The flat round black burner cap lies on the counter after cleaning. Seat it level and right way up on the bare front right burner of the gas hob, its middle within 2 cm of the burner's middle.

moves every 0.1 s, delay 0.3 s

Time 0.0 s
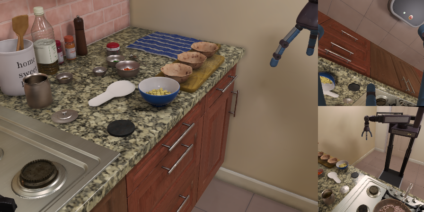C530 R599585447500600500453500412142t500418647i571541647m429541647e601524422

hold
R494500501500501500500t500506500i495497500m505497500
R484500504500502500500t500512500i490494500m510494500
R468500507500503500500t500511500i490494500m510494500
R454500510500505500500t500509499i491495499m509495499
R442500513500506500500t500506500i491495500m509495500
R436500514500507500500t500505500i496498500m503498500
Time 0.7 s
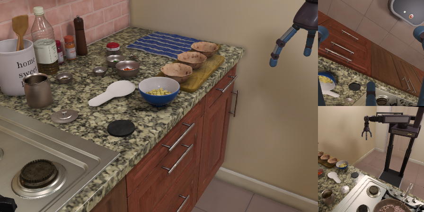C530 R594585448500600500451500413126t500429647i562535647m439535647e598524423

R432500515500507500500t500506500i496498500m503498500
R432500515500507501500t500499500i494496500m506496500
R431500515500507501500t500510501i480488499m521488499
R431500515500507501500t500501500i501500500m501500500
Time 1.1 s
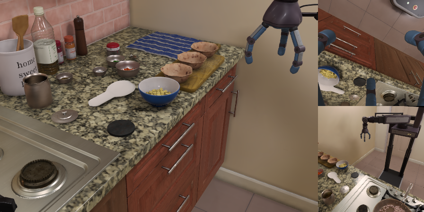C530 R574585453501600500445500416111t500436647i555532647m445532647e581524429

R431500515500507500500t500501500i505503500m495503500
R431500515500507500500t500497499i510506500
R432500515500507501500
R432500515500507501500
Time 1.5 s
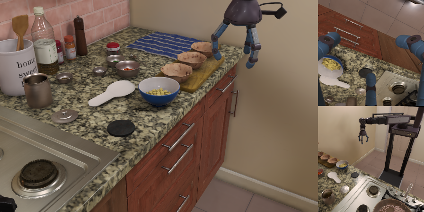C530 R552585458501600500439500421099t500440647i549528647m452528647e562524435

R432500515500508501500
R431500515500507500500
R431500515500507500500
R431500515500507500500
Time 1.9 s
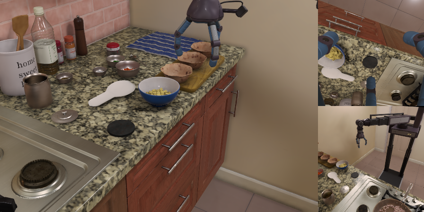C530 R529585463500600500432500427106t500439646i553530647m448530647e541524441

R432500515500508501500
R432500515500507501500
R433500514500507501500
R435500514500507500500
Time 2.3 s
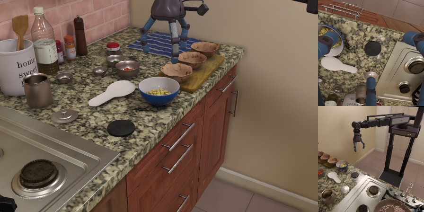C530 R506585468501600500426501433106t500439646i553530647m448530647e520524448

R442500512500506500500
R453500510500505500500
R469500507
R484500504
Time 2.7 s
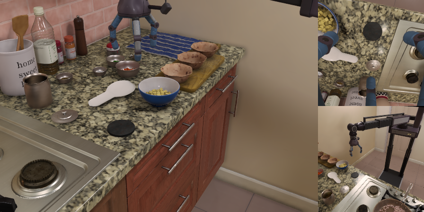C530 R484585473501600500421500439106t500439646i553530647m448530647e500524454

hold
hold
hold
hold
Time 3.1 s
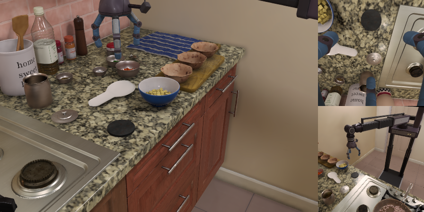C530 R476585475501600500419500441106t500439646i553530647m448530647e493524456

R500503500
R500507500e501507499
R500513500e501513499
R500519500e501519499
R500525500e501524499
R500531500e501527499
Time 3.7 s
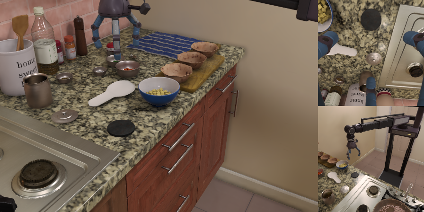C530 R476587475500600500419500441106t500439646i553530647m448530647e493525456

R500536500e501529499
R500536500e501529499
R500535500e501529499
R500536500e501529499
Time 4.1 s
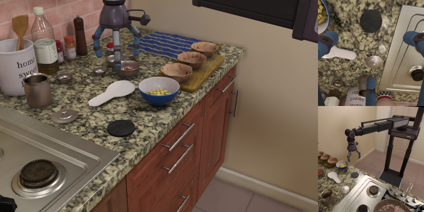C530 R476596475500600500419500441106t500439646i553530647m448530647e493534456

R500535500e501529499
R500535500e501529499
R500537500e501529499
R500536500e501529499
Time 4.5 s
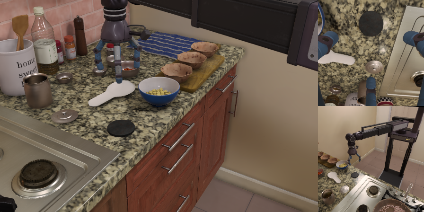C530 R476606475500600500419500441106t500439646i553530647m448530647e493544456

R500536500e501529499
R500536500e501529499
R500536500e501529499
R500535500e501529499
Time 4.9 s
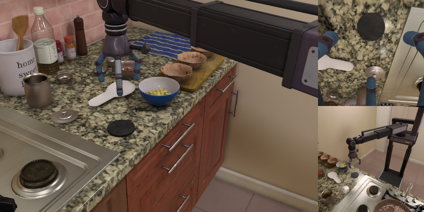C530 R476616475500600500419500441106t500439646i553530647m448530647e493554456

R500536500e501529499
R500536500e501529499
R500535500e501529499
R500535500e501529499
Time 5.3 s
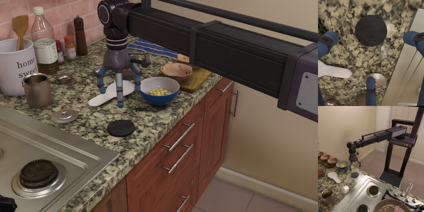C530 R476626475500600500419500441106t500439646i553530647m448530647e493564456

R500536500e501529499
R500535500e501529499
R500533500e501529499
R500529500e501529499
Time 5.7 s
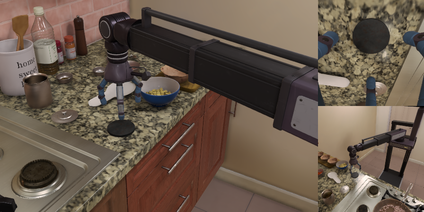C530 R476636475500600500419500441106t500439646i553530647m448530647e493574456

R500523500e501523499
R500515500e501515499
hold
hold
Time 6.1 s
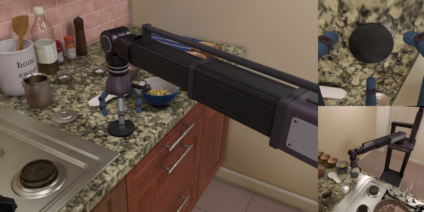C530 R476645475500600500419500441106t500439646i553530647m448530647e493584456

hold
R498500500
R496500501
hold
hold
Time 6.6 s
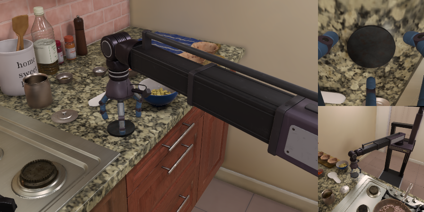C530 R476647475500600500419500441106t500439646i553530647m448530647e493585456

R499500500
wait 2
R500503500
R500509500e501509500
R500516500e501516500
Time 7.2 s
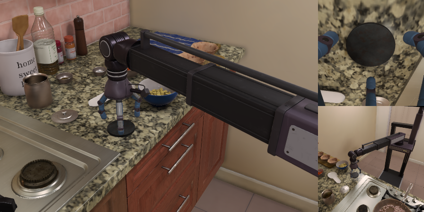C530 R475647475500600500419500441106t500439646i553530647m448530647e492585456

R500519500e501519500
R500515500e501515500
hold
hold
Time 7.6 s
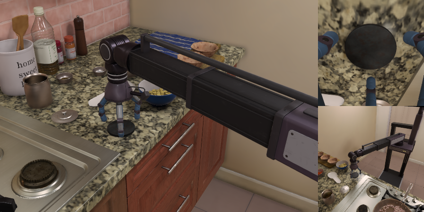C530 R475651475500600500419500441106t500439646i553530647m448530647e492589456

hold
hold
Rt500508500i496498500m504498500
hold
hold
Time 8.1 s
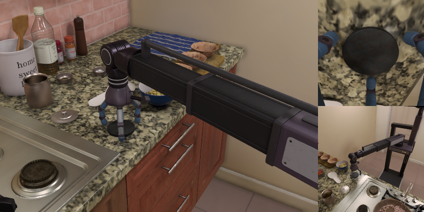C530 R475653475500600500419500441106t500439646i553530647m447530647e492591456

Rt500501500i496497500m505497500
Ri495497500
Rm505497500
Rt500501500i495497500m505497500
Rt500502500i495497500m505497500
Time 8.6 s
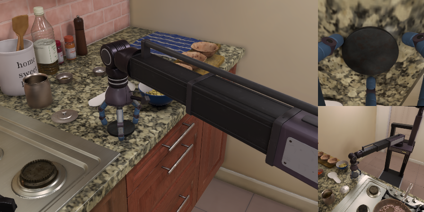C530 R475653475500600500419500441096t500446647i549528646m450528646e492591456

Ri495497500m505497500
Rt500502500i495497500m505497500
Rt500503500i495497501m505497501
Rt500504500m505497501
Rt500499500i495497500
R500501501t500505500i493496500m508496500
Rt500516498i479488496m521488497
Rt500527495i468482491m533481491
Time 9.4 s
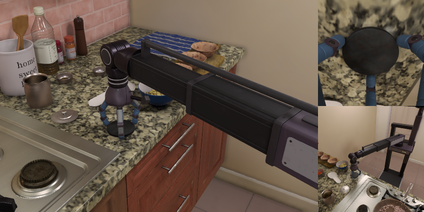C530 R475653475500600500419500441086t500449647i544525647m455526646e492591456

Rt500528493i465480488m536479488
Rt500527494
hold
Rm535479489
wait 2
R500498500
R500492500e500491499
R500482500e500483499
R500473500e500475499
R500469500e501471500
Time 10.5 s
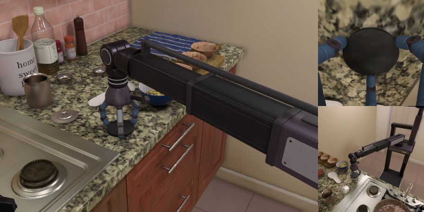C530 R475653475500600500419500441082t500451646i542524646m456525646e492591456

R500471500e501472499
R500478500e501479499
Re501489499
hold
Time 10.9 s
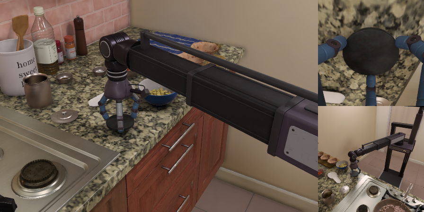C530 R475645475500600500419500441082t500451646i542524646m456525646e492582456

R500500500
hold
hold
R494500492i465481489m536479489
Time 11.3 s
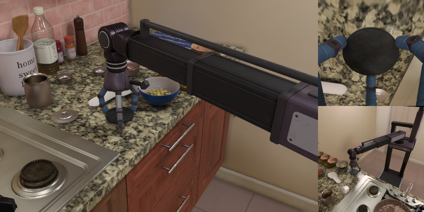C530 R475640475500600500419500441082t500451646i542524646m456525646e492579456

R487500484
R476500472
R468500463
R461500456
R458500452
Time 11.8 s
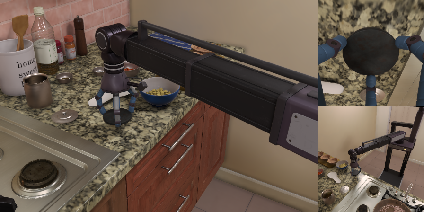C530 R472640471500600500419500441082t500451646i542524646m456525646e489579453

R457500450
R456500450
R456500450
R456500450
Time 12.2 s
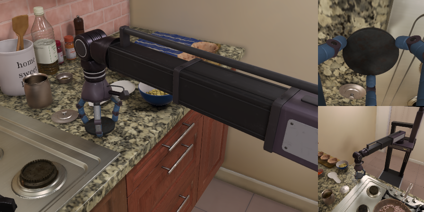C530 R458640456501600500419501441082t500451646i542525646m456525646e477579439

R457500450
R457500450
R458500452
R460500454
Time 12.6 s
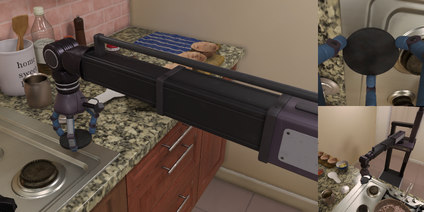C530 R444640439501600500419501441082t500451646i542525646m456525646e464579425

R466500462
R474500470
R485500482
R493500491
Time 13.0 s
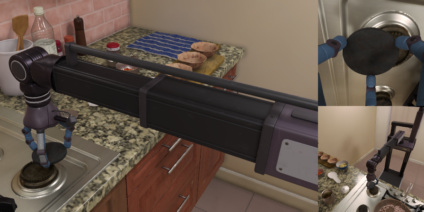C530 R430640424501600500419501441082t500451646i542525646m456525646e452579412

hold
hold
hold
hold
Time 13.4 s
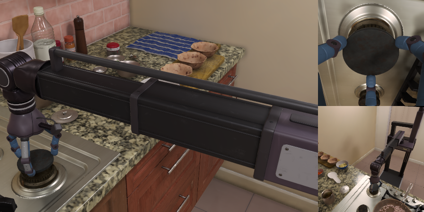C530 R426640419501600500419500441082t500451646i542525646m456525646e448579408

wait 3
R500503500e501503500
R500509500e501510500
R500516500e501517500
R500520500e501521500
R500518500e501519500
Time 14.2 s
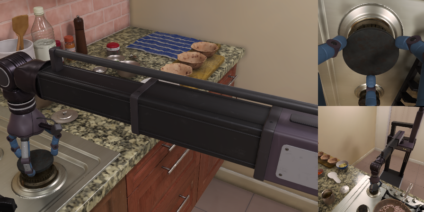C530 R426641419500600500419500441082t500451646i542525646m456525646e448580408

Re501512500
Ri465482489m536480488
hold
hold
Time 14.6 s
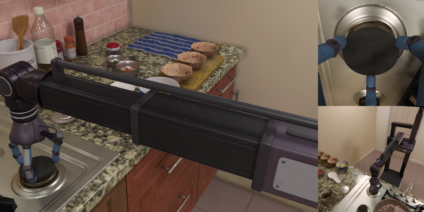C530 R426647419500600500419500441082t500451646i542525646m456525646e448586408

R500501500t500524495i468483491m533482491
Rt500511499i485492498m516491498
Rt500499500i500500501m500500501
Rt500499500i501500500m499500500
Rt500499500i501501500m499501500
Rt500498500i501501500m499501500
